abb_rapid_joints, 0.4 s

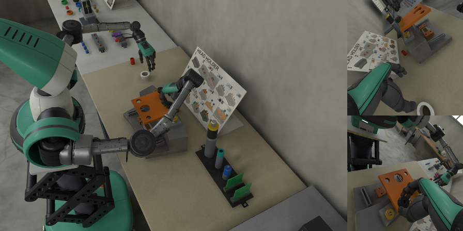R joints 86 12 -58 60 103 -105 -77, 508 2 241, -2 0 -100, -65 76 1, 25, tips 15 27 124, 24 66 125, 6 68 125, -10 43 56, -22 42 51. L joints 106 77 -108 75 131 -71 -79, 490 440 143, 0 0 -100, -39 92 0, 76, tips 15 -1 124, 24 -92 125, 6 -92 125, -10 -40 66, -22 -39 60. Torso joints 242. Base. Camera 277 -881 1168, 18 65 -74, 96 -28 -1
T_ROB_R: MoveAbsJ [85.9,11.5,-57.6,60.2,103.5,-105.1,-77.0], vmax, fine, tool0;
T_ROB_R: g_MoveTo 24.7;
T_ROB_R: Set_thumb [14.8,26.8,123.9];
T_ROB_R: Set_index [24.2,65.6,124.9];
T_ROB_R: Set_middle [5.6,67.5,124.5];
T_ROB_R: Set_ring [-10.4,42.8,55.6];
T_ROB_R: Set_little [-22.0,41.5,50.8];
T_ROB_L: MoveAbsJ [106.2,77.1,-108.1,75.4,131.0,-70.7,-78.7], vmax, fine, tool0;
T_ROB_L: g_MoveTo 75.9;
T_ROB_L: Set_thumb [15.1,-1.3,124.0];
T_ROB_L: Set_index [24.0,-92.2,125.2];
T_ROB_L: Set_middle [5.9,-92.2,124.8];
T_ROB_L: Set_ring [-10.3,-40.4,65.7];
T_ROB_L: Set_little [-21.7,-38.6,59.7];
Set_torso [242.2];
Set_base [0.0,0.0,0.0];

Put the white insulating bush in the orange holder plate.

T_ROB_R: MoveAbsJ [92.3,4.2,-64.0,50.0,107.7,-101.6,-79.0], vmax, fine, tool0;
T_ROB_R: g_MoveTo 9.9;
T_ROB_R: Set_thumb [17.7,59.8,111.0];
T_ROB_R: Set_index [21.2,48.8,119.3];
T_ROB_R: Set_middle [5.5,50.8,117.3];
T_ROB_R: Set_ring [-10.6,43.1,55.2];
T_ROB_R: Set_little [-21.6,41.5,50.9];
T_ROB_L: MoveAbsJ [100.6,79.6,-110.5,70.9,133.1,-59.5,-75.9], vmax, fine, tool0;
T_ROB_L: g_MoveTo 75.6;
T_ROB_L: Set_thumb [15.3,-2.0,124.0];
T_ROB_L: Set_index [23.9,-92.4,125.2];
T_ROB_L: Set_middle [5.9,-92.4,124.8];
T_ROB_L: Set_ring [-10.4,-40.7,65.0];
T_ROB_L: Set_little [-21.2,-39.1,59.4];
Set_base [0.0,-0.1,0.0];
